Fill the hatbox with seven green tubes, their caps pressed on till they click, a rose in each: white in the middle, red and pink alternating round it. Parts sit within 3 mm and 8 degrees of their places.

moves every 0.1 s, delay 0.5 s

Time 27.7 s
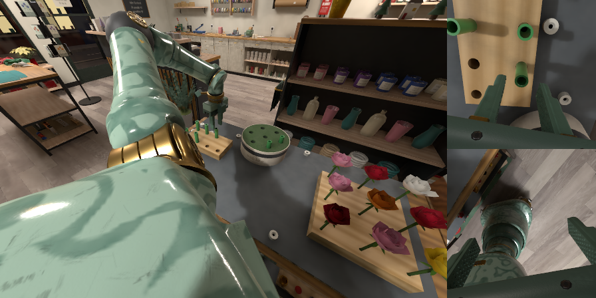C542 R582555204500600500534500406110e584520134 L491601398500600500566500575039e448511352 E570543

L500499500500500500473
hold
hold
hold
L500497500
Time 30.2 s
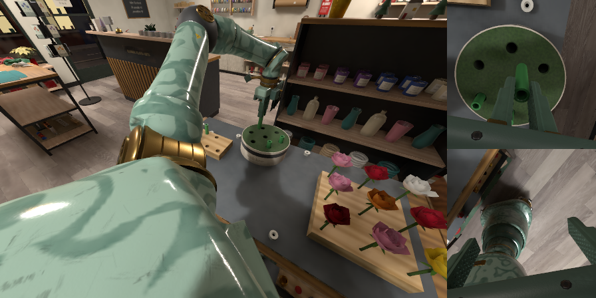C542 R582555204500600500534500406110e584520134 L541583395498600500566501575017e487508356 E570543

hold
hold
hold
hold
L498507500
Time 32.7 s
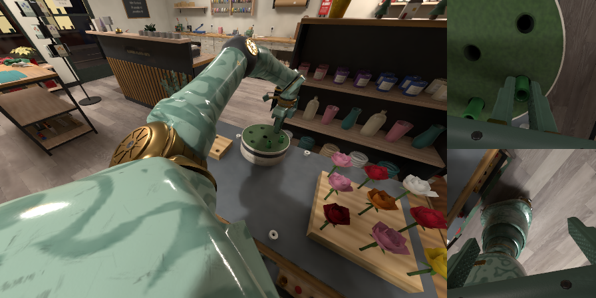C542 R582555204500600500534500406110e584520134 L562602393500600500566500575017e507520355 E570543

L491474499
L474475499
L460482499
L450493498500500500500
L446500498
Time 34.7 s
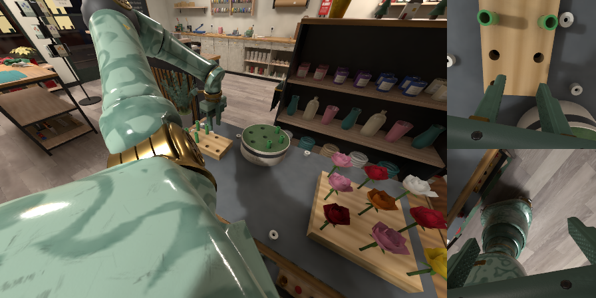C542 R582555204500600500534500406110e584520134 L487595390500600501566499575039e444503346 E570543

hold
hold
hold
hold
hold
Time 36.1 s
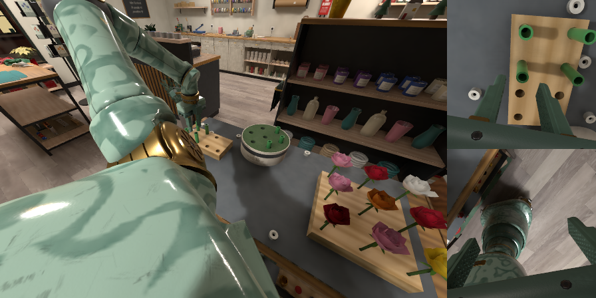C542 R582555204500600500534500406110e584520134 L468597389500600501566500575039e436500339 E570543

L500502500
hold
L500500500500500500473
L500500500
hold
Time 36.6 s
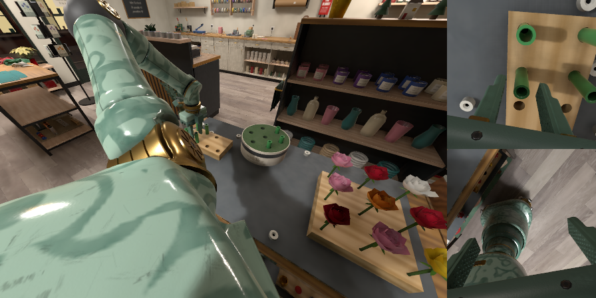C542 R582555204500600500534500406110e584520134 L468607389500600499566500575039e437505343 E570543

hold
L500497499
L500486499e495495493
L501473500
L506461500
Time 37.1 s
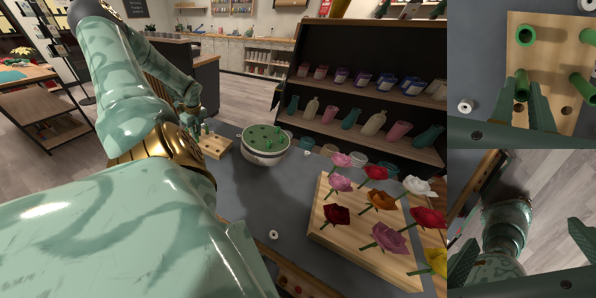C542 R582555204500600500534500406110e584520134 L468608390500600500566500575017e438505344 E570543

L516457499
L533468497
L548484497
L556492498
L557493497e522508518
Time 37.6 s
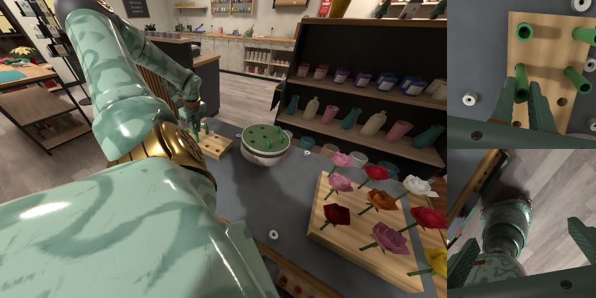C542 R582555204500600500534500406110e584520134 L469600389500600500566500575017e436503341 E570543

L556493497
L556492497
L556492497
L556493496
L556493497501500499500
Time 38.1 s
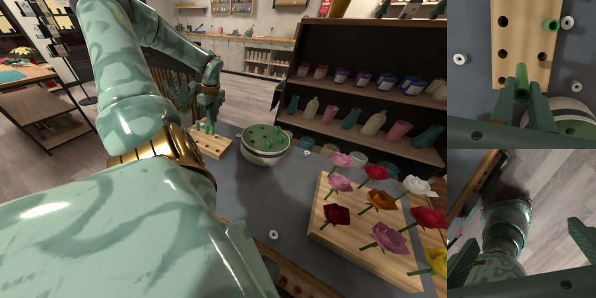C542 R582555204500600500534500406110e584520134 L490587388499600500566501575017e444498342 E570543

L556492497
L555492497
L553494497
L540502497500500498500
L525509498
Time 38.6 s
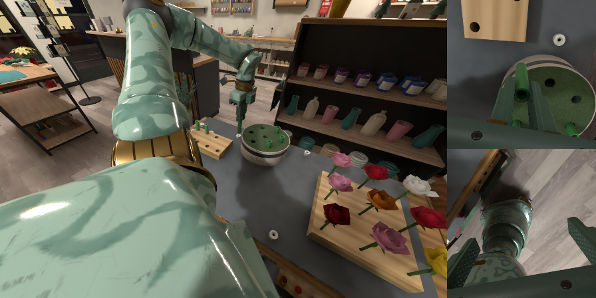C542 R582555204500600500534500406110e584520134 L520583386499600500566501575017e460502352 E570543

L510508500
L502503501
hold
hold
L500507500
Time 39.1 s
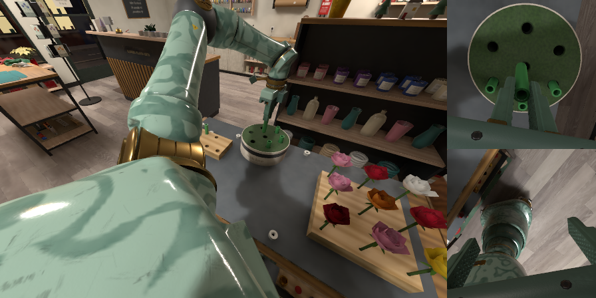C542 R582555204500600500534500406110e584520134 L545582385499600500566501575017e483503354 E570543

L501515500
L500519500
L500521500
L499526500
L499530500
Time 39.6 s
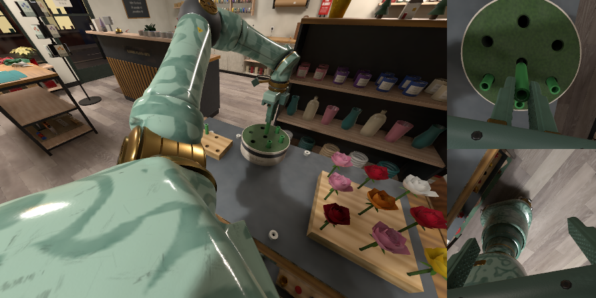C542 R582555204500600500534500406110e584520134 L547583385500600500566500575017e486504355 E570543

L500525500
L500516500
L500507499
L500502499
hold
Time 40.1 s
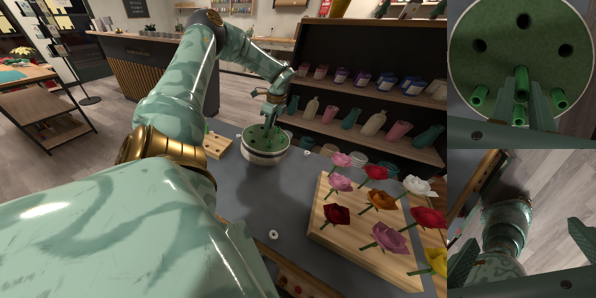C542 R582555204500600500534500406110e584520134 L547596385500600500566500575017e488509356 E570543

hold
L499499500500501500519
hold
hold
L500500500
L500498500
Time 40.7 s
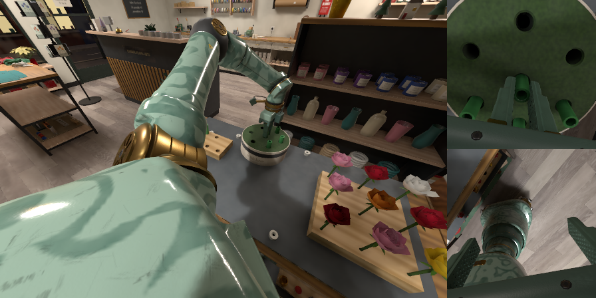C542 R582555204500600500534500406110e584520134 L547602385500600500566500575017e490513357 E570543

L500487500
L497476500
L484473504
L468478510
L456489514
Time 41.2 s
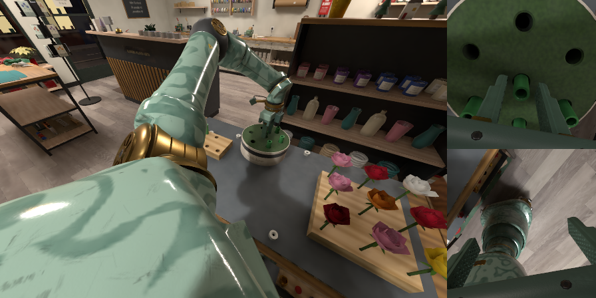C542 R582555204500600500534500406110e584520134 L547602385500600500566500575036e490513357 E570543

L449499516500499501503
L447503516
L447504515
L447504515
L447503516
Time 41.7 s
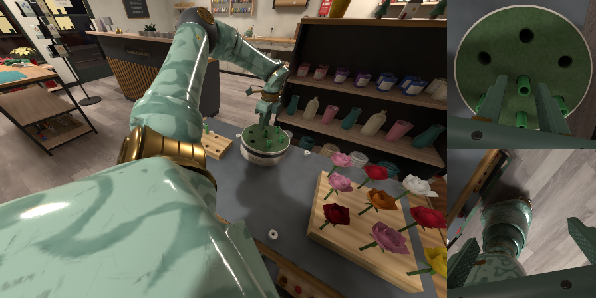C542 R582555204500600500534500406110e584520134 L541592387501600500567499575036e481508357 E570543

L447503516
L446503516500500501500
L446503516
L449503515
L459502513
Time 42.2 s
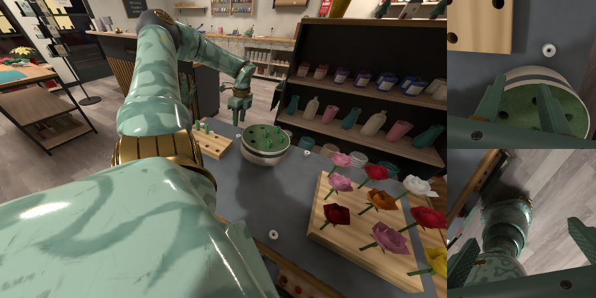C542 R582555204500600500534500406110e584520134 L517593394501600500566499575039e460509355 E570543

L471501509
L485500504
hold
hold
hold
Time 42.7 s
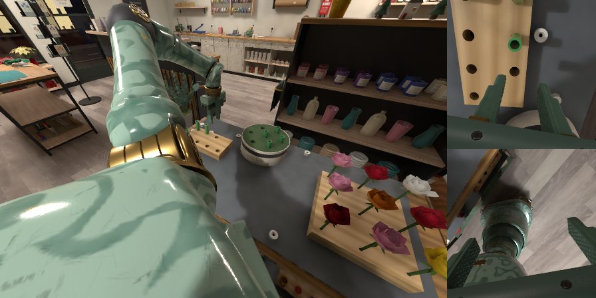C542 R582555204500600500534500406110e584520134 L486595404501600500566500575039e449507351 E570543

L500507500
L499515500
L499520500
L500521500
L500519500
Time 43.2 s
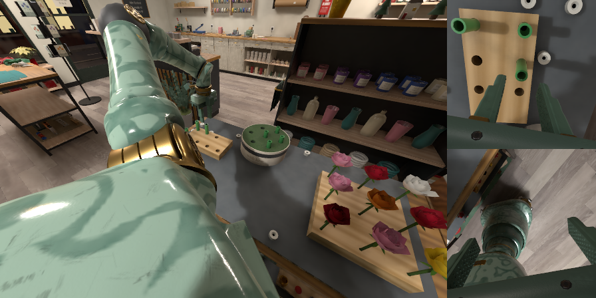C542 R582555204500600500534500406110e584520134 L479596406500600500566500575039e447507350 E570543

L499515500
L499508500
L500503500
hold
L500499499500500500473
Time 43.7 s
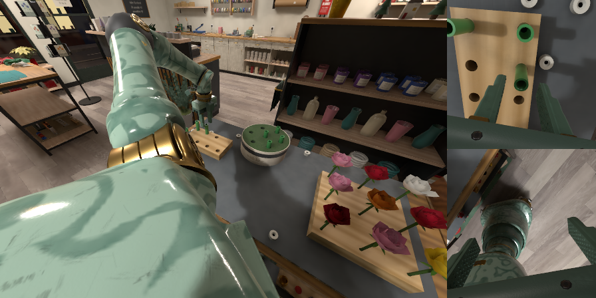C542 R582555204500600500534500406110e584520134 L479603406500600500566500575039e447511352 E570543

hold
hold
hold
L500498500
L500487500
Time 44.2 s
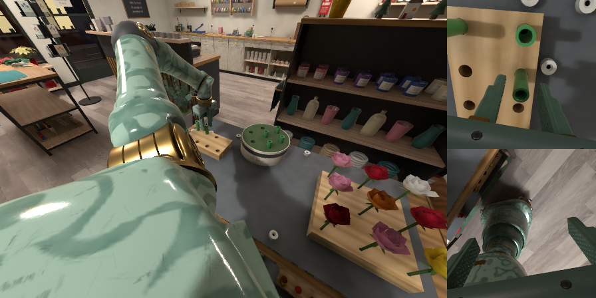C542 R582555204500600500534500406110e584520134 L479608406500600500566500575039e448514353 E570543

L500475500
L504462497
L510457494
L524467486e502483492
L538481479
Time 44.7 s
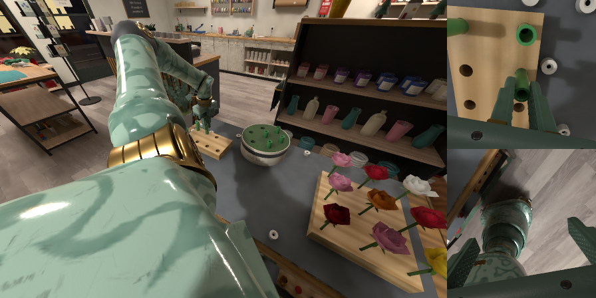C542 R582555204500600500534500406110e584520134 L479607406500600500566500575017e448513353 E570543

L545488475
L546490474
L546491474
L546491475
L546491474
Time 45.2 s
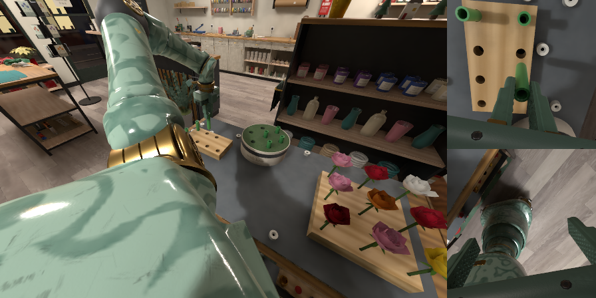C542 R582555204500600500534500406110e584520134 L484590403500600500566500575017e448504349 E570543

L546491474
L546491475
L543492476
L531501482
L519508489
